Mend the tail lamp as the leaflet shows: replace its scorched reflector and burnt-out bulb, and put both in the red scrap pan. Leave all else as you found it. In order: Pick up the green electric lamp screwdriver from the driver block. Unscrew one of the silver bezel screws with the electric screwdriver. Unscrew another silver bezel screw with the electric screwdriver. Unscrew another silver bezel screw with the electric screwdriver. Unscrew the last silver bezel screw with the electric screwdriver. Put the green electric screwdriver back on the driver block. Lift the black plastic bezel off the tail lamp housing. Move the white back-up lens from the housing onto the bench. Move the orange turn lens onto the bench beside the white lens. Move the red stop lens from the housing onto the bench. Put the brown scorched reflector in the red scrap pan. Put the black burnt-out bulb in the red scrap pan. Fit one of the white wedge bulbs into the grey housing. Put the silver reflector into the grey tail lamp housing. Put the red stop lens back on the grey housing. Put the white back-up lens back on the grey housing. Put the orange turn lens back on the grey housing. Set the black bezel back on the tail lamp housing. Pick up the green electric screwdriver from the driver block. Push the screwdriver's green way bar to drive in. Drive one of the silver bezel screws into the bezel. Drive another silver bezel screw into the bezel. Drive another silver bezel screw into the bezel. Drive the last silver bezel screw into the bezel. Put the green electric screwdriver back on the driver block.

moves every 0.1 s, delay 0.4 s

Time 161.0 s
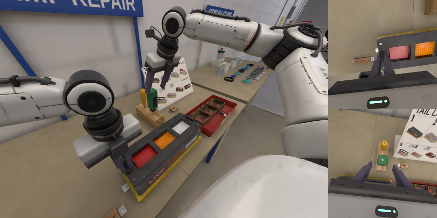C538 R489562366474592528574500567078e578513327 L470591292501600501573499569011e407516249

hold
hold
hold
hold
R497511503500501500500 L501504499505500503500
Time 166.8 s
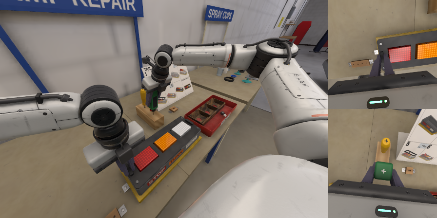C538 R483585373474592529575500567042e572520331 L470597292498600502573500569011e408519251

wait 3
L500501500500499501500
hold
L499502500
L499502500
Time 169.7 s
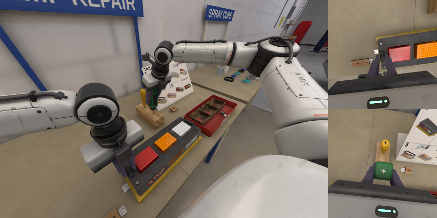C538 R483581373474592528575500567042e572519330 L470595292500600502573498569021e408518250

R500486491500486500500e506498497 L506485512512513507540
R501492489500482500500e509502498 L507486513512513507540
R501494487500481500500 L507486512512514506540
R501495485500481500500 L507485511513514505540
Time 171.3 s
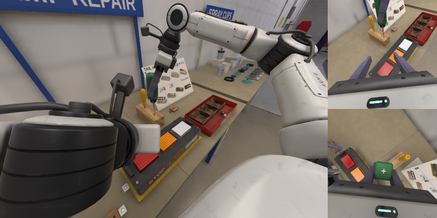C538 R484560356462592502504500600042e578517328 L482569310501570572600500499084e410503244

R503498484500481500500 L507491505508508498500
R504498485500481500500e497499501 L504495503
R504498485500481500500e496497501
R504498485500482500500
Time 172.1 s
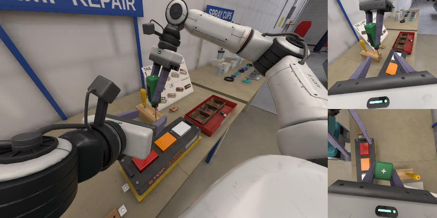C538 R487558343468593481448500586042e576518329 L489559317527546585595500469084e401510240

R505499486500481500500
R505498486500482500500e495497500
R504498487500483500500
R503498489500486500500
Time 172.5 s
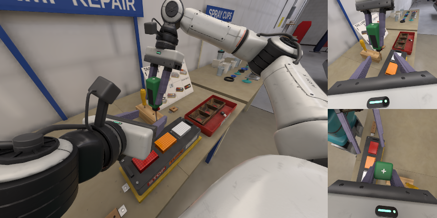C538 R489558335476593472424500565042e573519330 L489559317527546585595500469084e401510240

R503498492500489500500
R502499496500494500500
hold
R500499500
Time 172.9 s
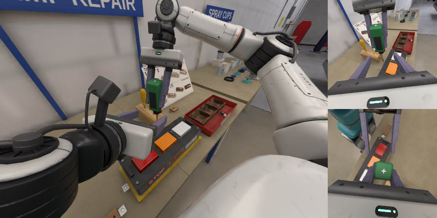C538 R491557329485593466409500541042e570518331 L489559317527546585595500469084e401510240

hold
L500501501
L503506510
L507511520
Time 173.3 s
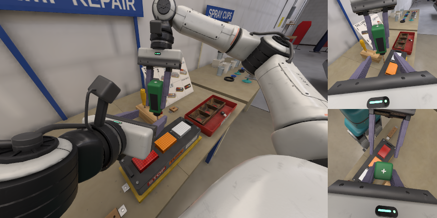C538 R492557327489593465405500531042e568518331 L489559317527546585595500469084e401510240

L509514527
L510515527e513513518
L510512520e511509514
L511508512e512506512
L513503504e509503509
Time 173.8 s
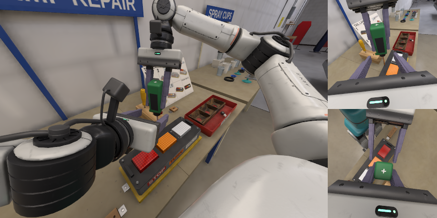C538 R492557327489593465405500532042e568518331 L491562323527546585595500469084e402512243

L513501498e509501507
L509500496e505499504
Le503499502
hold
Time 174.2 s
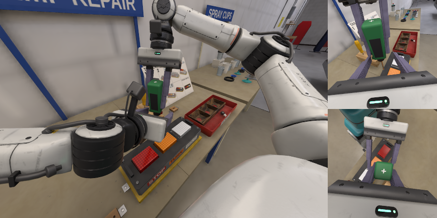C538 R492557327489593465405500532042e568518331 L496567331527546585595500469084e408516250

L500500500
L499499500
L492498500
L484496498
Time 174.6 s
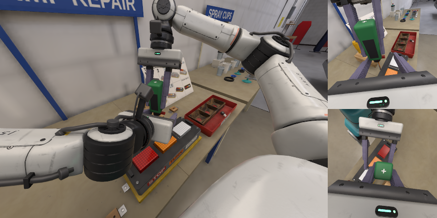C538 R492557327489593465405500531042e568518331 L499567330527546585595500470084e411516252

L481491486e483492483
L484484472e481485477
L487480464e482483475
L488480463500500500500e484483474
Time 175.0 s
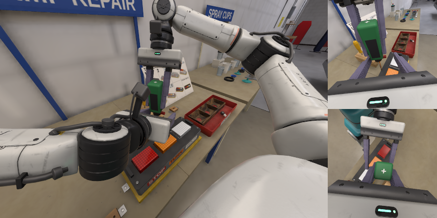C538 R492557327488593465405500532042e568518331 L496566330527546585595500469084e410516251

L490483469e487485476
L492488477e491489481
L496494487e495494490
Le498497497
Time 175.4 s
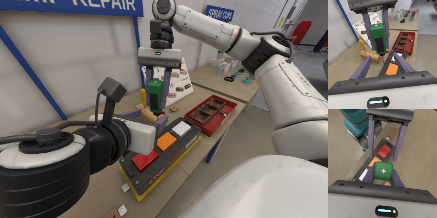C538 R492557327489593465405500532042e568518331 L489559318527546585595500469084e402511242

L500500500
hold
L499501499
L494504494497502501500
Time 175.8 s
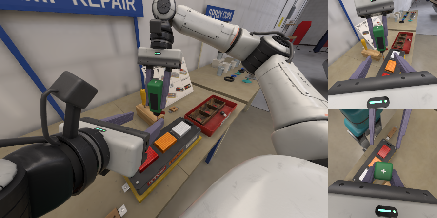C538 R492557327489593465405500532042e568518331 L487555309528546585595500469084e397506234

R499499498 L487508487493505503500
R491499491500504500500 L481511480489507504500
R481498483501508500500 L478514476487509505500
R472498475501512500500e490491499 L476515475486509506500
R466498470500515500500e485489499 L475515474486509507500
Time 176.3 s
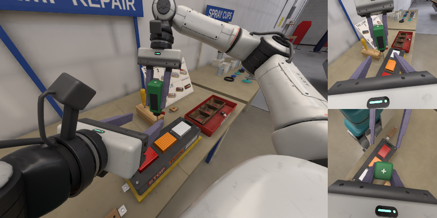C538 R492557327489593465405500532042e568518331 L485556308528547583595500468084e396506232

R463499468499516500500e482489499 L476515474487509507500
R463499468499516501500e481488498 L475515474487510507500
R465501469500516501500e481488497 L474515474487510508500
R467504471500515500500e480488497 L475515473487510509500
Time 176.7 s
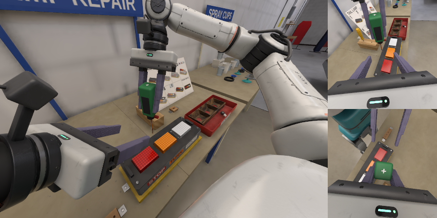C538 R485557320485593467409500542042e566516331 L476562299533564570590500457084e389504216

R474507478500512500500e483491497 L475515473487509510500
R482508485500509501500e489496498 L474515473488509510500
R491505493499505501500e496499499 L475514475489509510500
L476512476489509509500
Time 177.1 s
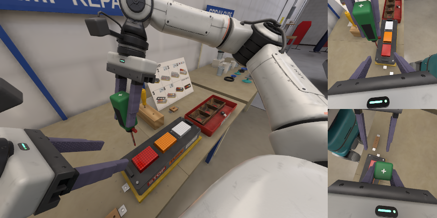C538 R469557306477593472422500563042e557511330 L465568288534579551583500444084e384506206

L480510480491507508500e500499497
L484507486494505506500e501497498
L491504492497503504500
hold
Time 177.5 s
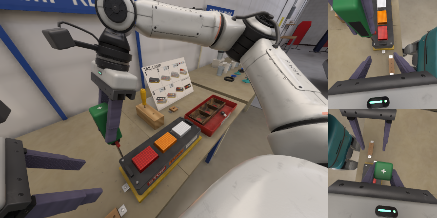C538 R460560299473593475432500573042e552508329 L454574276528591532574500433084e382509201

hold
hold
R501505499
R501511499
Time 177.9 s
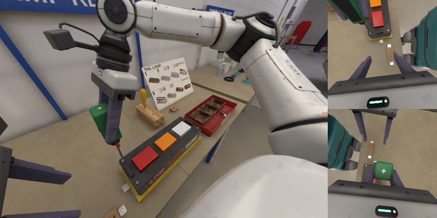C538 R460561299473593475432500573042e552508330 L447577270522595521568500427084e382509200

R500512500
R500510500
R500510500
R502513501501500499500
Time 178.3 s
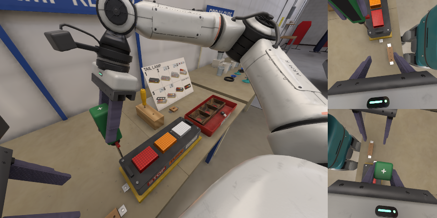C538 R460562299473593475432500573042e552509330 L447578270522595520568500427084e382509200

R501515501
hold
hold
hold
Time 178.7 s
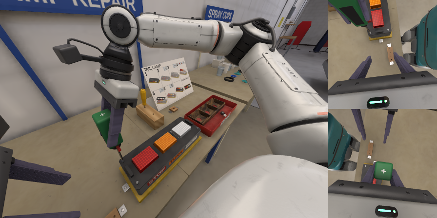C538 R460565299472593474432500573042e552511331 L447577270522595521568500427084e382509200

hold
hold
hold
hold
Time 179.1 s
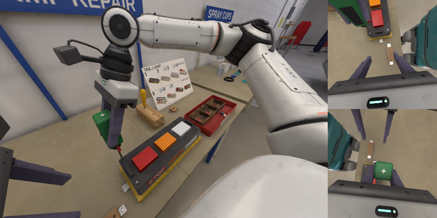C538 R460565299472593475432500573042e552511331 L447578270522595521568500427084e381509201

hold
hold
hold
hold
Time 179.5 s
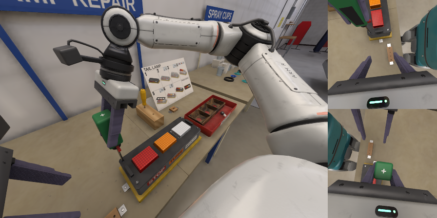C538 R460565299472593475432500573042e552511331 L447578270522595521568500427084e382509201

hold
hold
hold
hold
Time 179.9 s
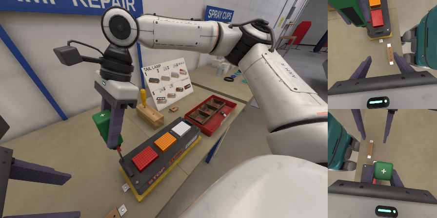C538 R460566299472593475432500573042e552511331 L447578270522595521568500427084e382509201

hold
hold
hold
hold
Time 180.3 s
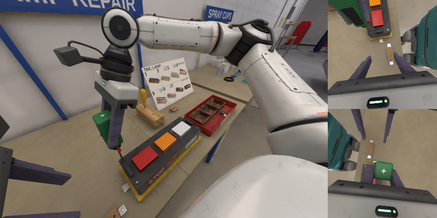C538 R460566299472593475432500573042e552511331 L447577270522595521568500427084e382509200

hold
hold
hold
hold
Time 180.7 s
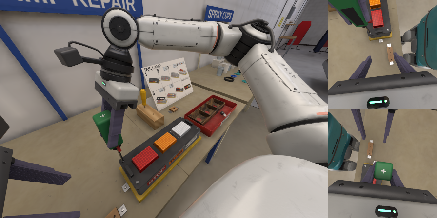C538 R460566299472593475432500573042e552511331 L447577270522595521568500427084e382509200

hold
hold
hold
hold
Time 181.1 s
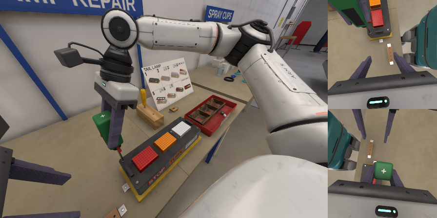C538 R460566299473593474431500572042e552511331 L447577270522595521568500427084e382509200

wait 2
R501505501500500499500
R501499501
R501494501500500499500
R501489500
R501482500
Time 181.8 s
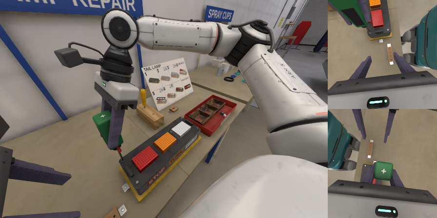C538 R460566299473593474431500572042e552512331 L447577270522595521568500427084e382509200

R502481498e501489495
R510485489e509491496
R520490479e517494497
R528497471500501501500e523496497
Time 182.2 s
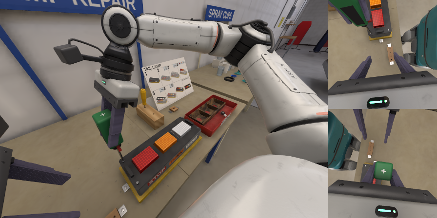C538 R460564299473593474430500572042e552511330 L447577270522595520568500427084e382509200

R530504468e524498497
R526506473e518499497
R519505480499501499500e512500498
R510502489e506500499
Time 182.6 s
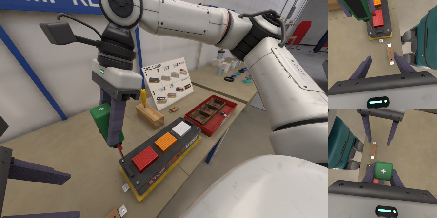C538 R465558294473593474431500572042e555507329 L447577270522595520568500427084e382509200

Re502500500
hold
R500500500
hold
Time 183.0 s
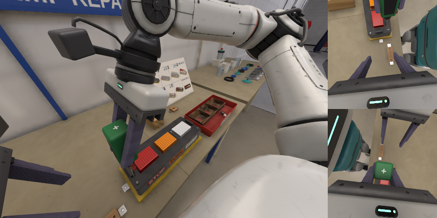C538 R476560283472593475432499573042e564507328 L447577270522595520568500427084e382509200

hold
hold
hold
R500505500
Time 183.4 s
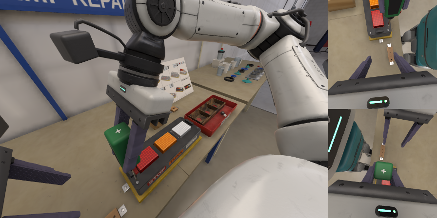C538 R477560282473593474432500573042e564507328 L447577270522595520568500427084e382509200

R500511500500499500500
R501512500
R501510500
R500511499
R500512500
R501513500
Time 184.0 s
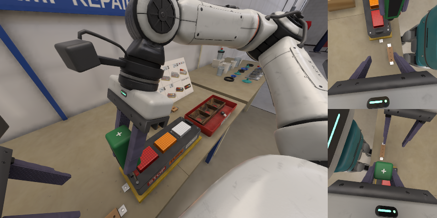C538 R477563282473593474431500573042e564508328 L447577270522595520568500427084e382509200

hold
hold
hold
hold
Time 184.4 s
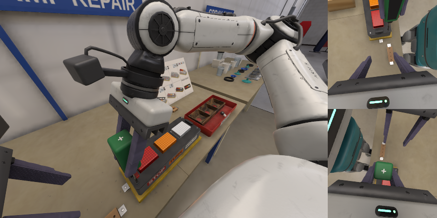C538 R476566282472593474431500573042e563509329 L447577270522595521568500427084e381509200

hold
R500513500
hold
hold
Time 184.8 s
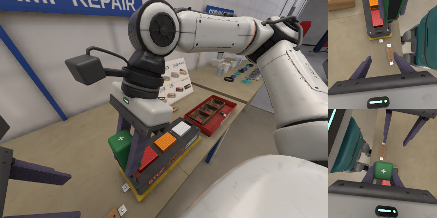C538 R476565282472593474432500573042e564509329 L447578270522595521568500427084e382509200

hold
hold
hold
hold
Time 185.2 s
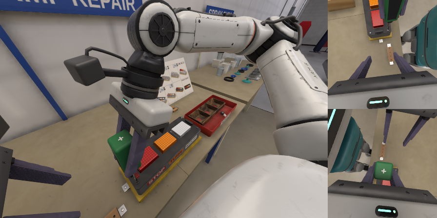C538 R476566282472593474431500573042e563509329 L447577270522595521568500427084e382509200

hold
hold
hold
hold
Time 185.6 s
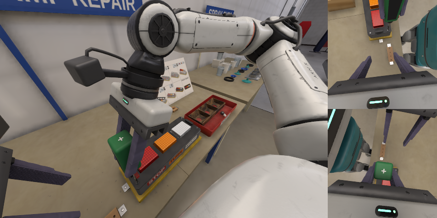C538 R476566282472593474431500573042e563509329 L447577270522595521568500427084e382509200

hold
hold
hold
hold
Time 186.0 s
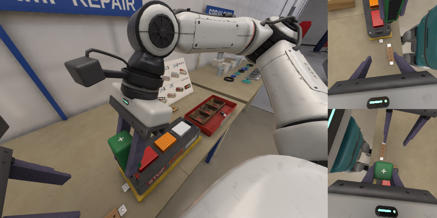C538 R476566282472593474431500573042e563509329 L447577270522595521568500427084e382509200

hold
hold
hold
hold
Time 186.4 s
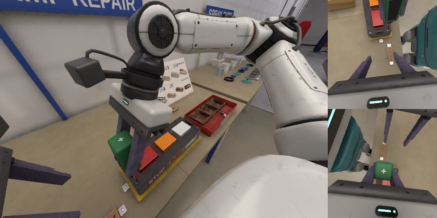C538 R476566282473593474431500572042e563510329 L447577270522595521568500427084e382509200

hold
hold
hold
R500505501
R500499500499500500500e502498499
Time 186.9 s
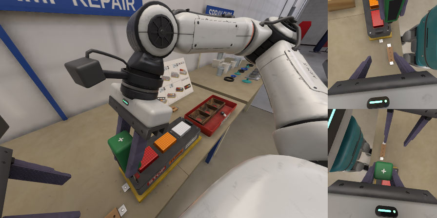C538 R476566282473593474430500572042e563510329 L447577270522595521568500427084e382509200

R500494500
R500490500500500500500
R500482500
R503480501
R512483512
R524487523e530508497
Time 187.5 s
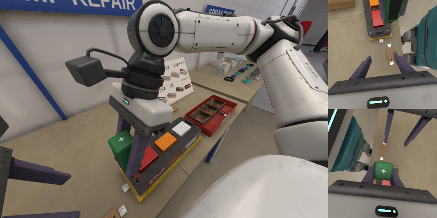C538 R477565281473592473430500572042e564509328 L447577270522595520568500427084e382509200

R533491531e539514495
R538495535e541520494
R539498536500501499500e539521492
R539499537e536520490
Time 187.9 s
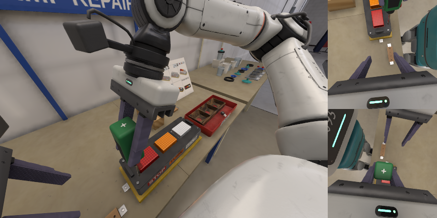C538 R480558285473593474430500572042e567508328 L447577270522595521568500427084e382509200

R539499537e532520489
R539500537e529519488
R539501537
R539502537501501499500
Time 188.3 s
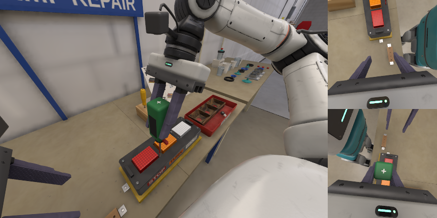C538 R496556300472592473431500572042e584516325 L447577270522595521568500427084e382509200

R539503537
R539503537
R538504537
R536506535
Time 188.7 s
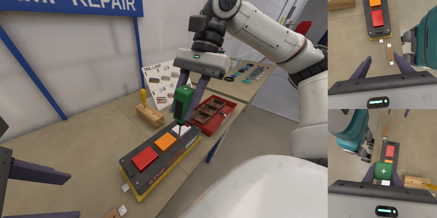C538 R514556316472592473431500572042e597525320 L447577270522595520568500427084e382509200

R529508527
R521509519
R511506510
R503501504
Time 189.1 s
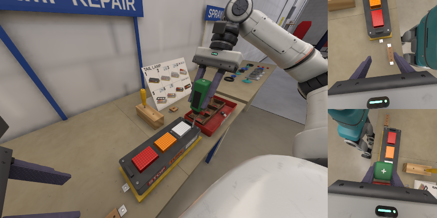C538 R528557330472592474431500573042e604531315 L447577270522595520568500427084e382509200

hold
hold
hold
hold
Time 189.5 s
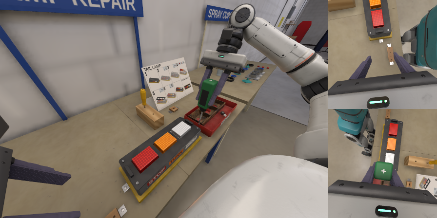C538 R538561339472593474431500573042e607534313 L447577270522595520568500427084e382509200

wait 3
R500505500
R499511500
R500512500499501501500
R500510500
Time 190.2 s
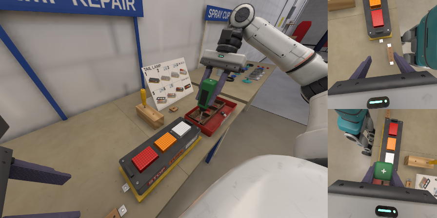C538 R538560339473593474431500573042e607533313 L447577270522595520568500427084e382509200

R500511500500500500500
R500513499
R500514500
hold
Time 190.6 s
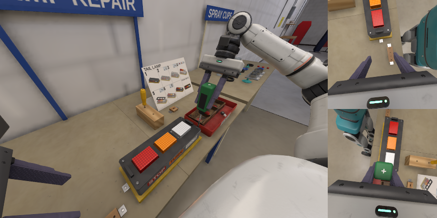C538 R538564339472592474432500573042e608535312 L447577270522595520568500427084e382509200

hold
hold
hold
hold
